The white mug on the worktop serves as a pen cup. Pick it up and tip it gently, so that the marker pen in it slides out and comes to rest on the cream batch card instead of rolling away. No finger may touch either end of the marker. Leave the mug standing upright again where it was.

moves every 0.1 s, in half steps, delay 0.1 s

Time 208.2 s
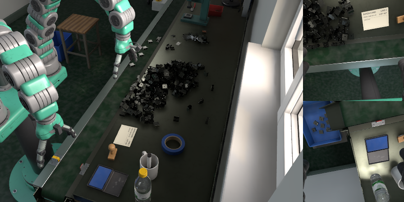C543 R423692392500600500548500588126t500425646i512574647m488574647e379607435 L474684499500600500452500412126t500575645i512426647m488426647e421605531

hold
L500502496499502498500
L503504489495504496500
L506506483491506493500
L508508474489508490500
L513512462486510488500
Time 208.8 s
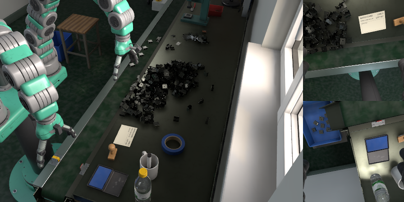C543 R423692392500600500548500588126t500425646i512574647m488574647e379607435 L475686496503600496449498414126t500575645i512426647m488426647e420605532

L515520454482514485500
L519530445480516482500
L520538435477518481500
L521546430474520480500
L523552428475520477500
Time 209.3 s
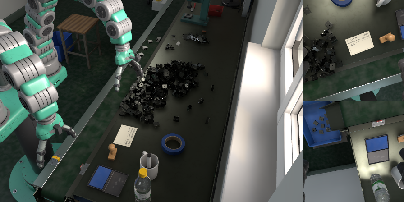C543 R423692392500600500548500588126t500425646i512574647m488574647e379607435 L480693481516596478436493423126t500575645i512426647m488426647e419608531

L525552427475518477500
L523556428473518479500
L525558427473518479500
L524560430473518479500
L521564434475518477500
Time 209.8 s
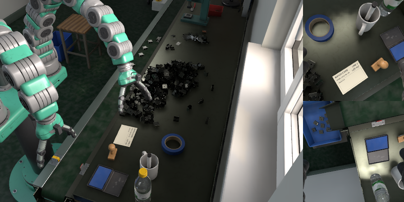C543 R423692392500600500548500588126t500425646i512574647m488574647e379607435 L487708460526585454422490438126t500575645i512426647m488426647e425618530

L521564434474520476500
L520560439473518479500
L517558446474518480500
L515552454477516481500
L514546461480514482500e525596518
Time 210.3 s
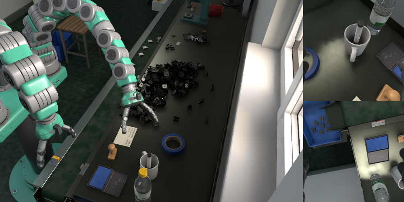C543 R423692392500600500548500588126t500425646i512574647m488574647e379607435 L493722443530567432411494454126t500575645i512426647m488426647e438639533

L512540470482512485500
L510534478486510488500
L504534484488508488500
L504530486489506490500
L504526486
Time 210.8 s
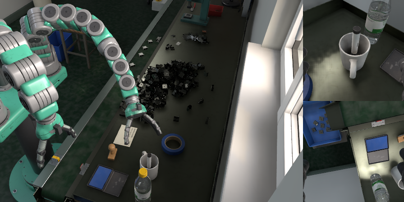C543 R423692392500600500548500588126t500425646i512574647m488574647e379607435 L496731436530554421407499464126t500575645i512426647m488426647e442662536

R500500500 L505520488
hold
R500500500 L502500499
hold
hold
L503508494t500495500i500505500m500505500
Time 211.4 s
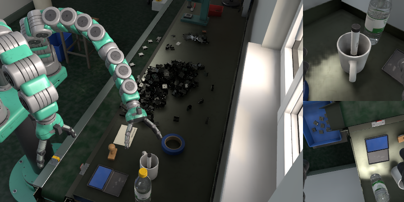C543 R423692392500600500548500588126t500425646i512574647m488574647e379607435 L496734434530552420406500465126t500575645i512426647m488426647e442666533

L506518487t500490500i500510500m500510500
L508528479t500488500i500512500m500512500
L510536473t500490500i500511500m500511500
L511542468t500493500i500504500m500504500e500528449
L511540463t500495500i500504500m500504500e501528443
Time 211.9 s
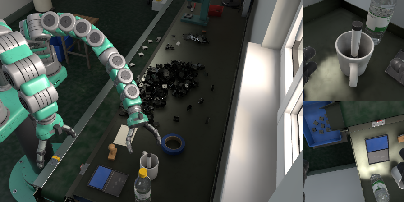C543 R423692392500600500548500588126t500425646i512574647m488574647e379607435 L498740430530552420406500465106t500562646i512439647m488439647e442670526

L514540464t500501501i500504500m500504500e500530444
R500500500 L513538467t500504500i500501500m500501500e500532449
L510534469t500499499i500501500m500501500e499528454
L509528472t500491500i500507500m500507500e501524462
L509524476t500498500i500501500m500501500e504520467
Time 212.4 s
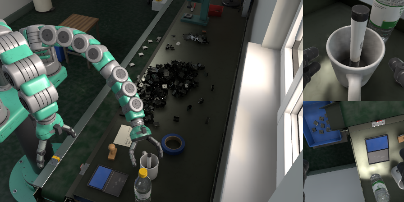C543 R423692392500600500548500588126t500425646i512574647m488574647e379607435 L501750421530552420406500465101t500561646i512443647m488443647e443677511

L508522482t500495500i500503500m500503500e500522472
L506516483t500502500i500497500m500497500e497520476
L505514485
L505510492
hold
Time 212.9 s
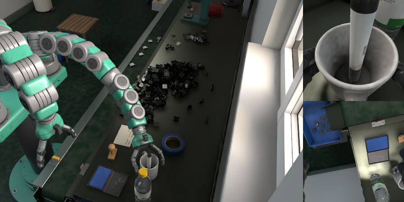C543 R423692392500600500548500588126t500425646i512574647m488574647e379607435 L503756415530552420406500465094t500556646i512445647m488445647e443682504

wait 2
Lt500495500i500504500m500504500
hold
Li500504500m500504500
Lt500498499i500504500m500504500
Li500504500m500504500
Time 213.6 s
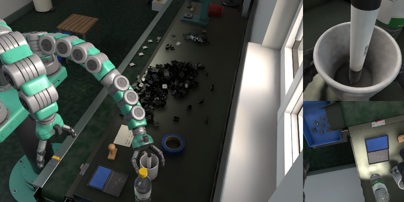C543 R423692392500600500548500588126t500425646i512574647m488574647e379607435 L503756415530552420406500465087t500552646i512449647m488449647e443683503

Lt500498500i500504500m500504500
Lt500497500i500504500m500504500
Lt500497500i500505500m500505500
Lt500497500
Lt500497500i500505500m500505500
Lt500497500i500505500m500505500
Lt500501500i500505500m500505500
L500500500i500505500m500500499
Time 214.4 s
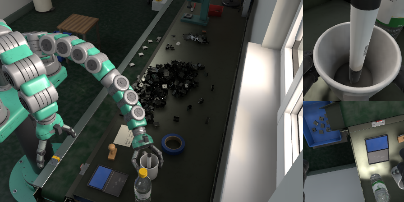C543 R423692392500600500548500588126t500425646i512574647m488574647e379607435 L503756415530552420406500465074t500548646i512458647m488457647e443683503

Li500505500
Li500505500m500499500
Lt500494500i500503499m500504500
Lt500484499i500510498m500512499
Lt500475497i500517497m500518498
L498494501t500474496i500520496m500519497
L499482503t500473496i500521496m500521497
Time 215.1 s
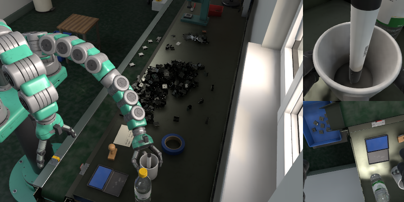C543 R423692392500600500548500588126t500425646i512574647m488574647e379607435 L503756415530552420406500465068t500546645i512462646m488459646e443683503

L499474503503504498500
L499476505510510497500i500521496
L498476508514514496500
L497476511518518494500
L495476512522522494500
